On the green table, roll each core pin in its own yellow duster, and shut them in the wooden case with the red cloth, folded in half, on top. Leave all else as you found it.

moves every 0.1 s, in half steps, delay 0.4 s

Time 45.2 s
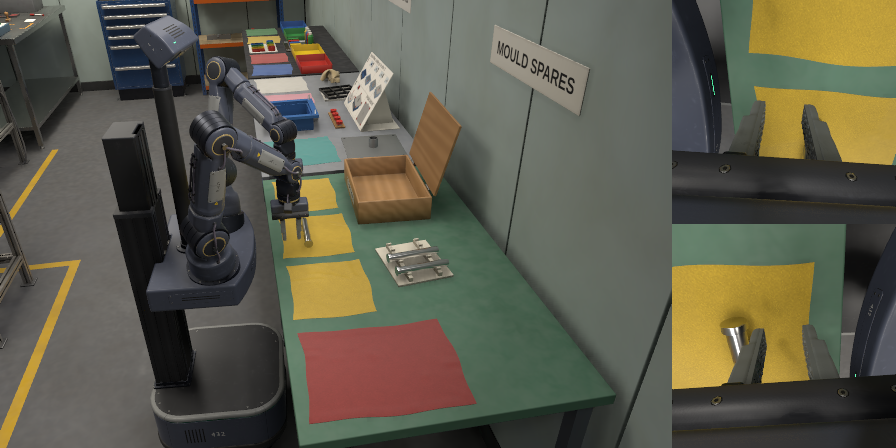C531 R459733613500600500401500485033e422626564 L453723658500600501599500513034e406626705

R498514500 L498542488
R498510500 L499530494498500500497
R498508500 L498520498498498500497
R498510500 L498514502
R498510500 L500510502
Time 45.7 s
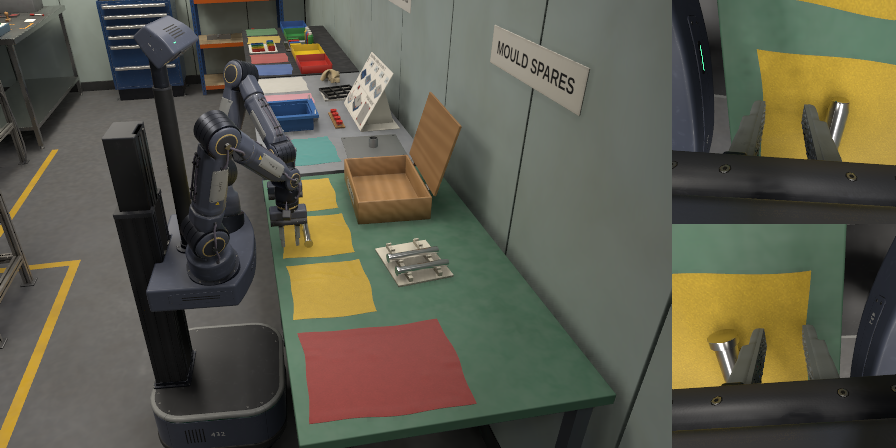C531 R458738612500600500401500485033e425626566 L453736647500600500599500515034e420628698

R498506500 L500506500
R498504500500500500497
R498504498500500500496 L498504500
R498504498500500500509
hold
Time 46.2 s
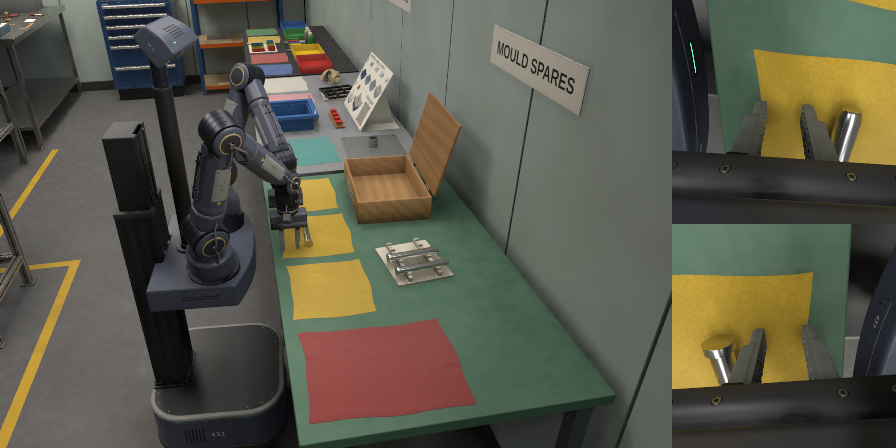C531 R458740612500600500401500485033e426626567 L453740647500600500599500516031e423629697

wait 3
R502504500500500500493 L502504500500500500495
R504504501 L504504501
R508504501 L508504501500500500493
R508504501500500500504 L508504501500500500504
R508504501500500500504 L506504501500500500493
R506504501500500498504 L507504503
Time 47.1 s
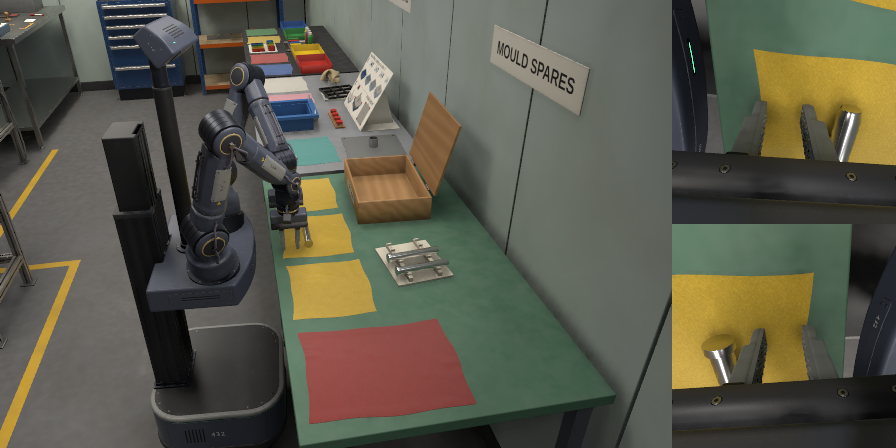C531 R459740612500600500401500485032e427626567 L453740647500600500599500516031e423629697

R506504501500500498504 L507504503
R506504501500500500504 L507504503500500500504
R506504501500500500504 L504504501500500500493
L504504501
R502504500
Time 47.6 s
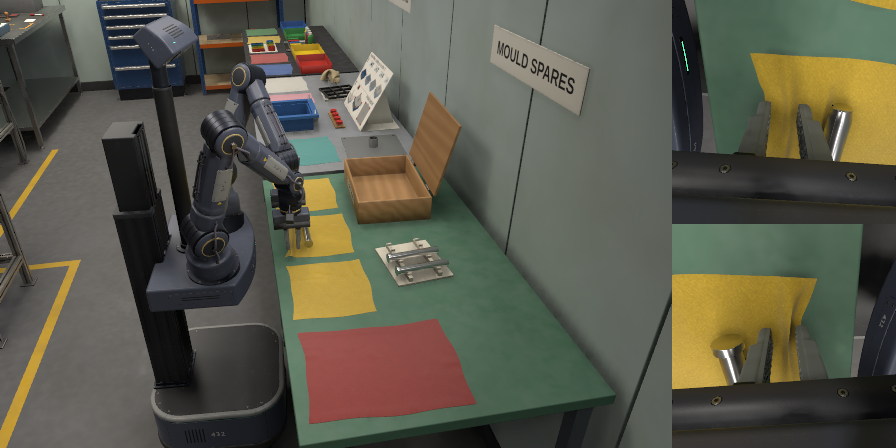C531 R460740613500600500401500485019e428627568 L455740647500600499599500516020e424630697

R500504500500500500495 L500504502502500500504
L498504500502502500497
R498504500500498500497
L498504500500500500500
R498506498500500500500
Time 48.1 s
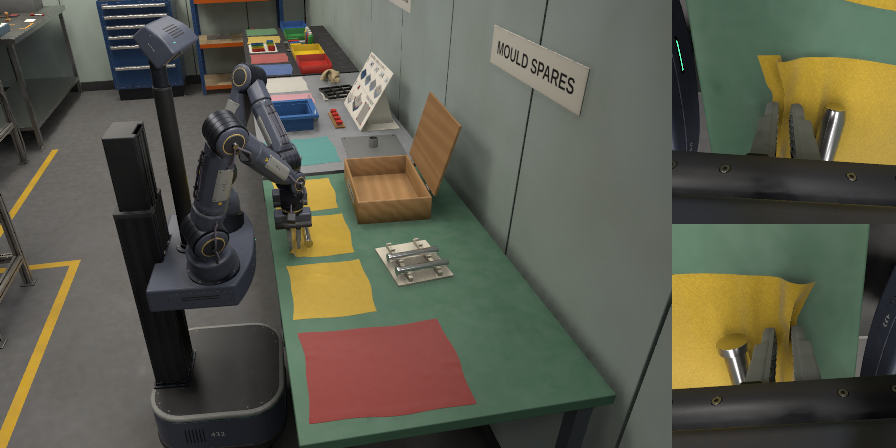C531 R462740613500600500401500485008e428627568 L457740647500600500599500516010e424630697

hold
R498506498500500500497 L498504502500500500497
hold
R498504498
hold
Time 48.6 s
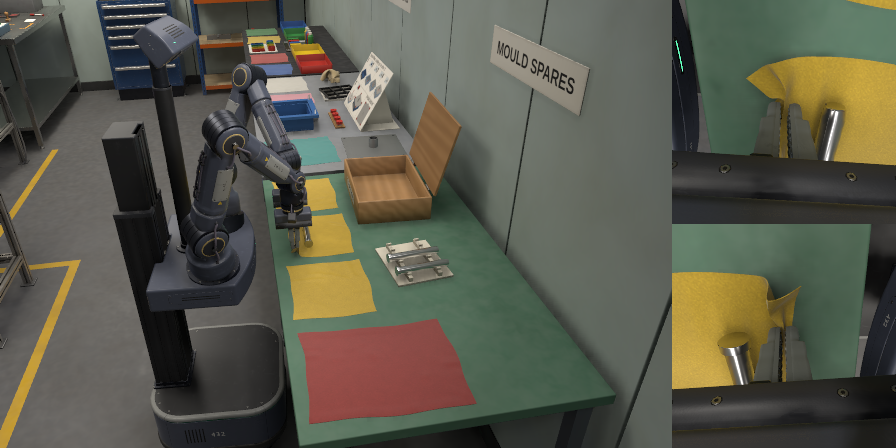C531 R462740613500600500401500484004e428627568 L457740647500600500599500515006e425630696

L498504502500500500497
R498500498498500500504 L498500500
R497492496 L500492500
R500482498500500502500 L502482500500500502504
R504472499499500506500 L504472501501500506500
R510470501497500510500 L508470503499500510500
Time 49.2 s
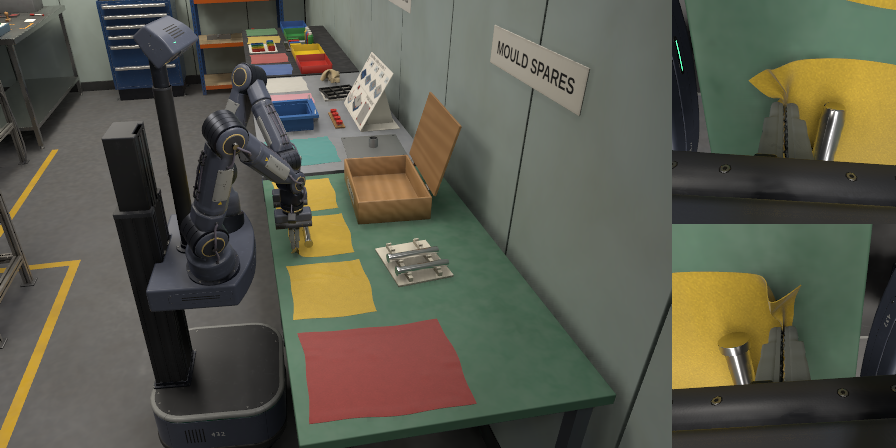C531 R462740613500600500401500484002e428627568 L457740647500600499599500515002e424630697

R514472502498500512500e507500507 L515472504498500512500
R519476503498500514500 L519476503498500514500
R523478503496500517500 L523478505498500516500
R527484502497500519500 L527484504499500518500
R529492504497500519500 L529492506497500521500
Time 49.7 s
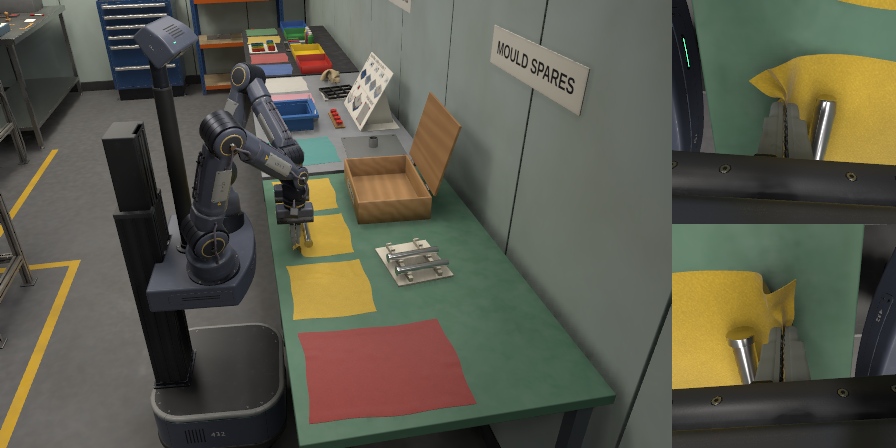C531 R463735613495600499401495484002e428627567 L459735647495600499599505515002e424630699

R529498504497500519500 L527498504497500521500
R529502504497500519500 L527502506497500519500
R527504504497500519500 L527504504498500516500
R523506503496500517500 L525506504498500516500
R514506502497500510500 L514506502498500512500
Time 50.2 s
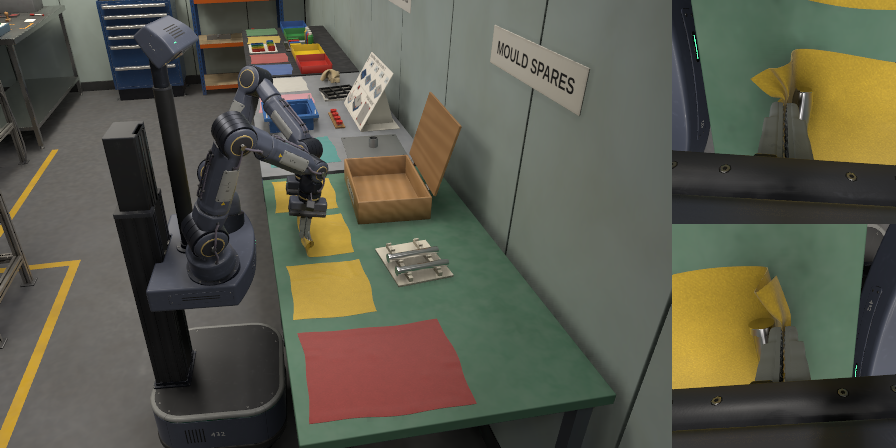C531 R470731614480598497403479485002e437630571 L465731648479598496597521515002e432634699

hold
R500500500
R498498498500500500500 L498498500
hold
R498500500
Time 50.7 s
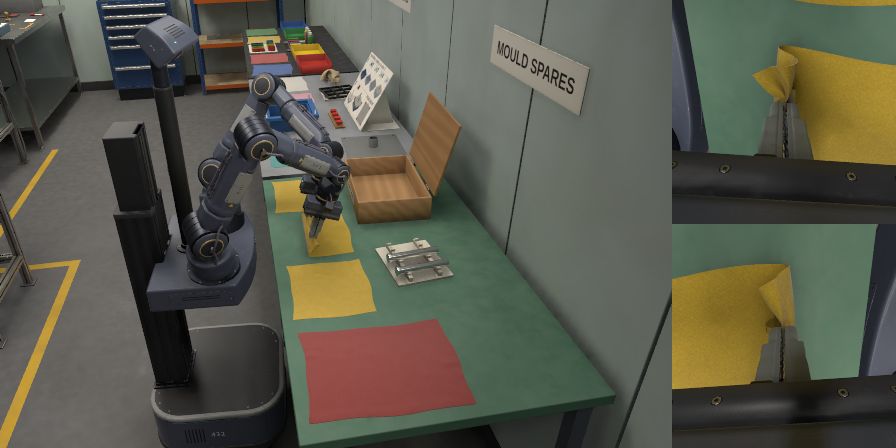C531 R476732615466594495407466485002e446634576 L471732649466594494593535514002e440639699

hold
R500500500
R508500501499500506500 L505500503499500508500
R516500502498500514500 L511500504498500514500
R521504503497500521500 L517504506499500520500
R521506503495500523500 L519506503497502523500
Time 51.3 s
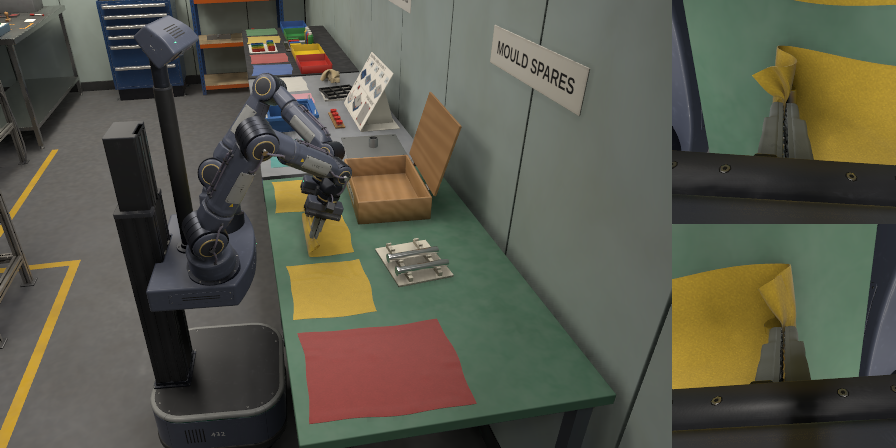C531 R476732615466594495407466485002e446634576 L471732649466594494593534514002e440639699

R520510501495500523500 L519512503497500523500
R518514501497500521500 L519514503497500521500
R512514502498500516500 L513514504498500516500
R508512501497500510516 L508512503499500510516
R506506499 L504506501
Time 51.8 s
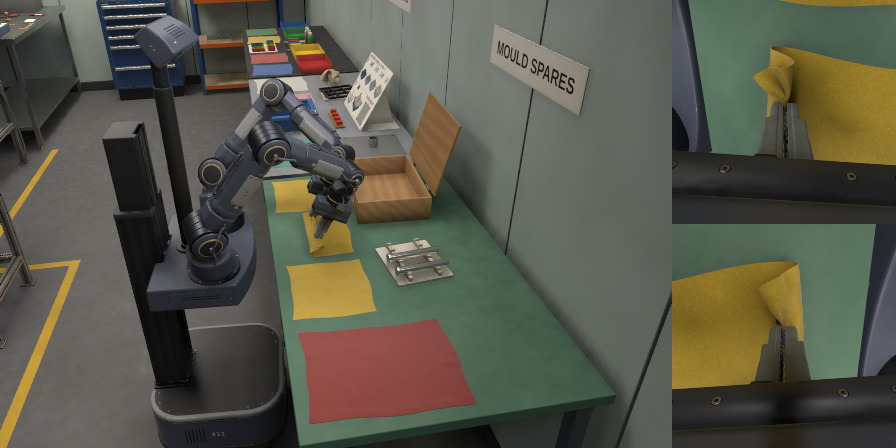C531 R481733616453588493413452487002e456641581 L475733650453588492587548513002e449647698

R504502499 L504502501500500502500
hold
R500498502500500500512 L500498500500500500505
R505490505501500496500 L505490495499502496500
R512482510501500492500 L515480492501502490500
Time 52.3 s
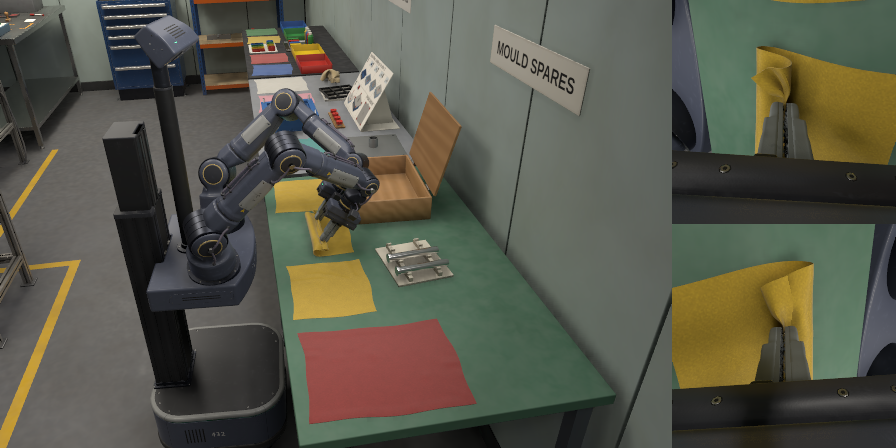C531 R484736616443582491419443487002e462647583 L478736651444582491581557513003e455652697

R516472510504500483500 L520470495503500481500
R515464508504500475500 L516464500504500473500
R504460501505500467500 L504462501505500467500
R492464499505500463500 L492464499505500465500
R477470497506500461500 L477470497505500463500
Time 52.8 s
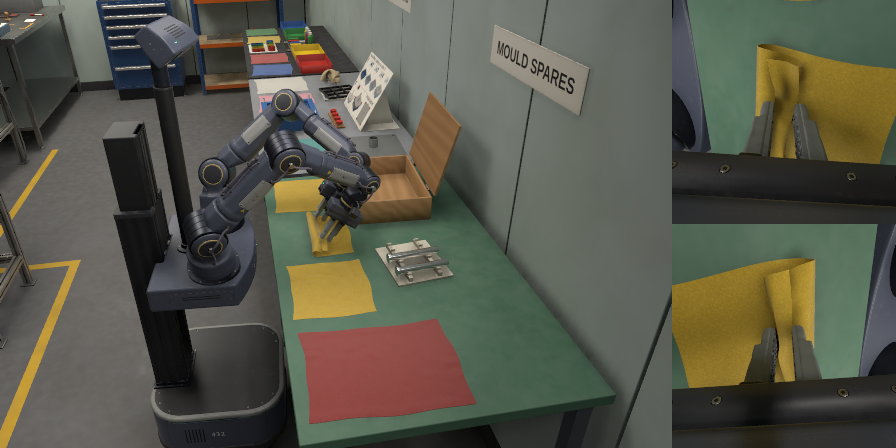C531 R486734617446584491417446487014e460645583 L481734650447584492583554512014e453650696

R467480495504500461500 L465480495504500461500
R456492492505500463500 L454492492505500463500
R449502493505500467500 L450502491505500465500
R452512493504500473500 L454512492504500473500
R461514494503500479500 L461516496503500479500
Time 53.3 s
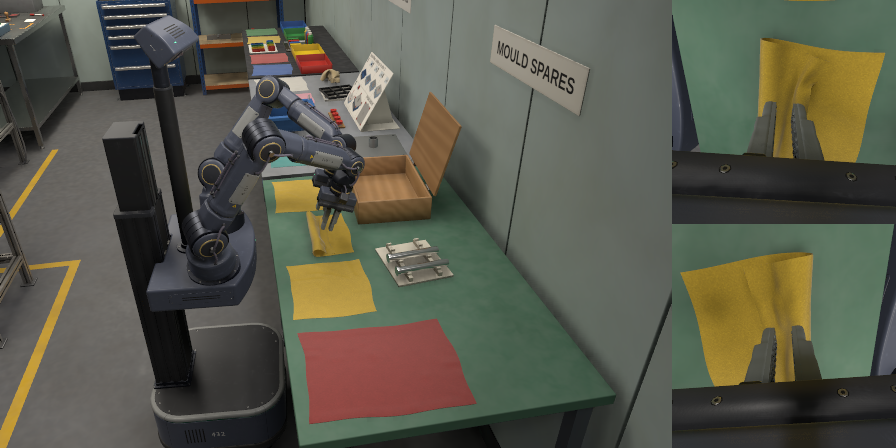C531 R485725618474597496405474485014e443632575 L480726650474596496595526514014e437637698

R475510496502500488500 L475510498502500488500
L490502499
R498500500 L498500500
hold
hold
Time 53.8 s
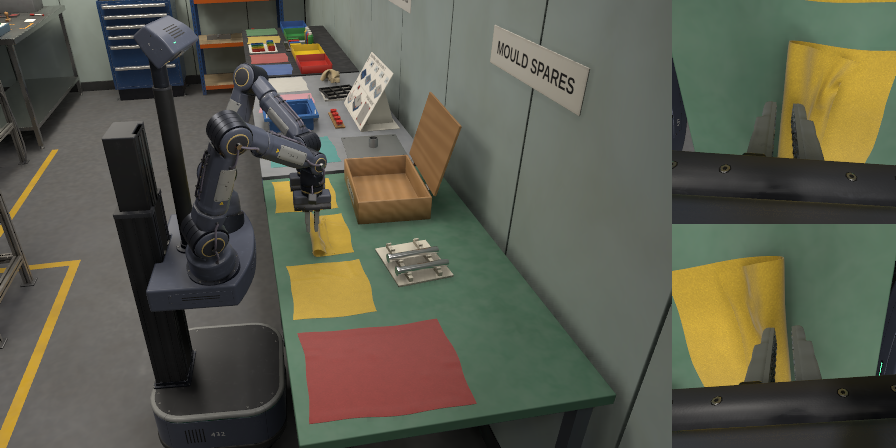C531 R474727616499600500401499485014e428627568 L469728648500600500599501515014e423630699

hold
hold
R498498502
hold
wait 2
R497514505 L500514498
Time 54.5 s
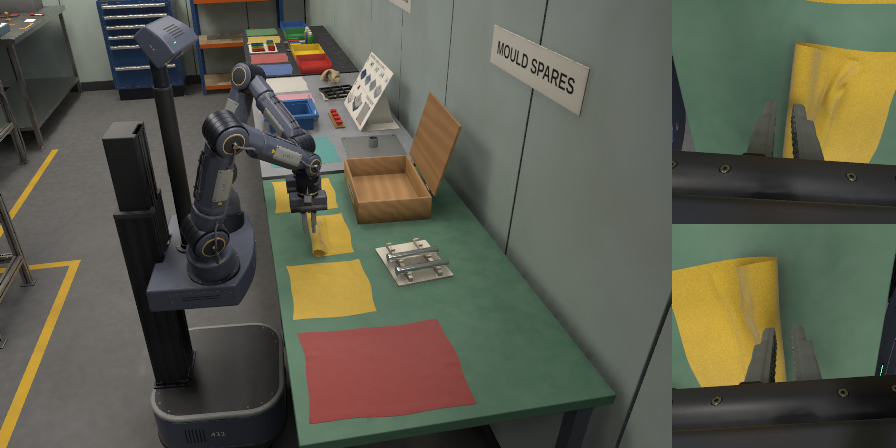C531 R474728616500600500401500485014e428627568 L468728648500600500599500515014e423630699

R495530509 L502530498
R495532507 L502534498
R496524503 L500526500
R496516501 L498516498
R498512500 L498512500
